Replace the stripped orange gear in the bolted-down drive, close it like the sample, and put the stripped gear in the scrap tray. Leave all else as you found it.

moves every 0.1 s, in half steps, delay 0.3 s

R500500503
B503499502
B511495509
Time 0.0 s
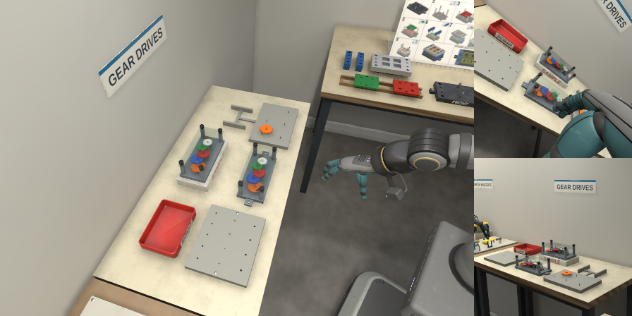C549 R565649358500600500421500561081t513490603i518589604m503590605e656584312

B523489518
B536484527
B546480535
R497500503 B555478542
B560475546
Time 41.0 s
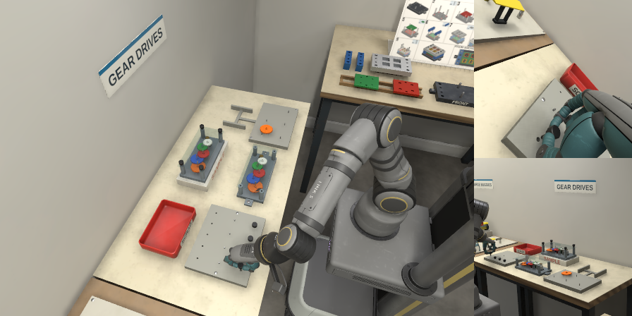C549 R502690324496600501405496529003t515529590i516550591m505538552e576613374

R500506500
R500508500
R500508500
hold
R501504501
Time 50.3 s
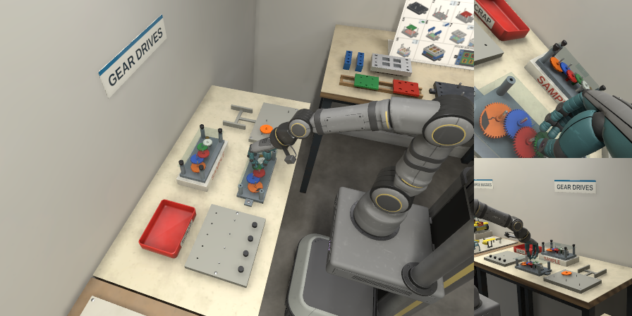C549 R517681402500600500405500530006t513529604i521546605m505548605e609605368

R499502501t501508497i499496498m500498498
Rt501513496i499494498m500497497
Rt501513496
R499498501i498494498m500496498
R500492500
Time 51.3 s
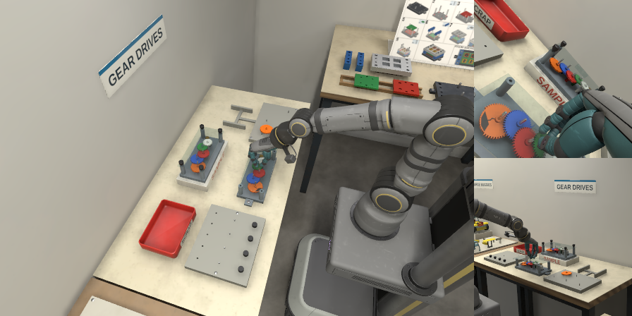C549 R517680402500600500405500530002t512531604i520544606m506545605e610605368

R518480567
R519486593
R515490614
R506494630
R495498636
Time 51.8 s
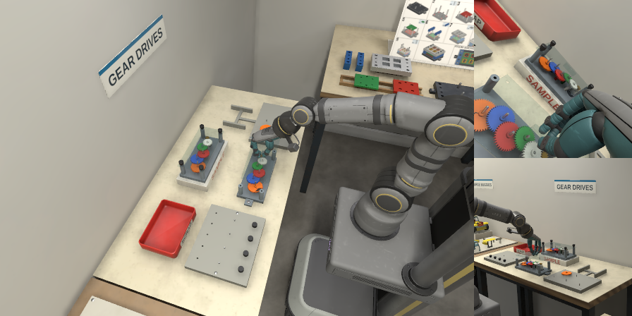C549 R519675409500600500405500530002t512531604i520544606m506545605e611606368

R485502638
R475504636
R463508634
R456514630
R449524626
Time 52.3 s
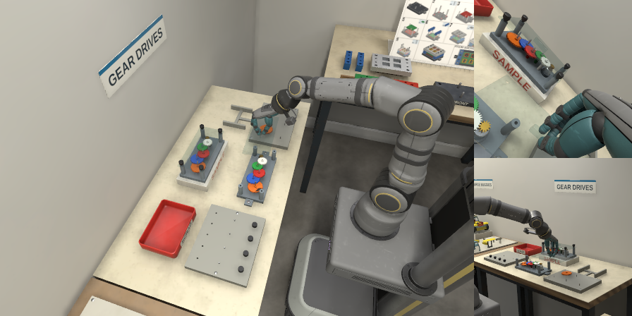C549 R519674434500600500404500530002t512531604i520544606m506545605e601606377

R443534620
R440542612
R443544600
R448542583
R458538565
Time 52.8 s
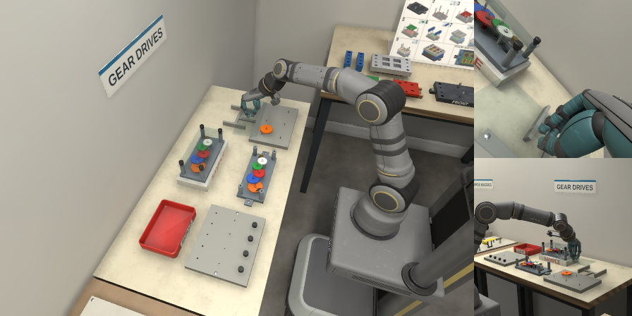C549 R510678460500600500404500530002t512531604i520544606m506545605e585614393

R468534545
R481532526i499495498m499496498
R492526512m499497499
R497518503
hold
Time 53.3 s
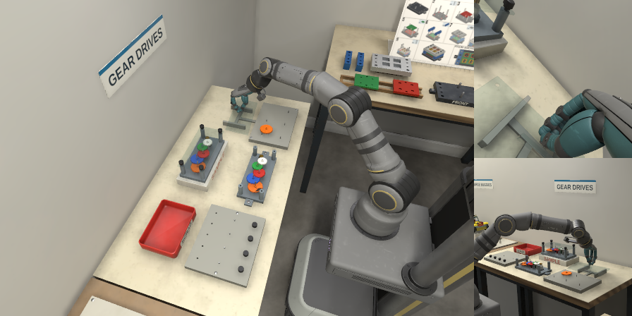C549 R501686474500600500404500530000t513536602i519542605m505543604e574628407

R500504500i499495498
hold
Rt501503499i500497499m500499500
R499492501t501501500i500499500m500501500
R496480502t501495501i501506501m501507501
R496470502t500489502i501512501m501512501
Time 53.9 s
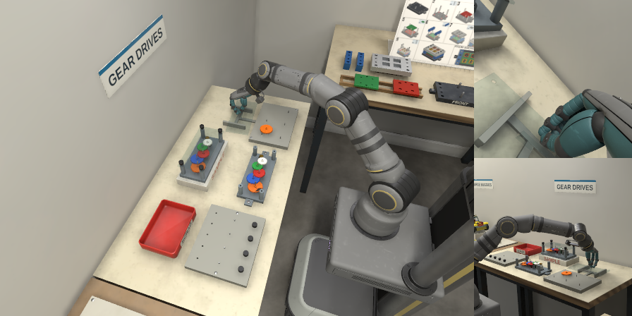C549 R500689475500600500405500530000t512536603i519541605m505542604e573630409

R497464500t500487501i502515500m501513501
R499470499i500511500
Rt500495500
R500490500
hold
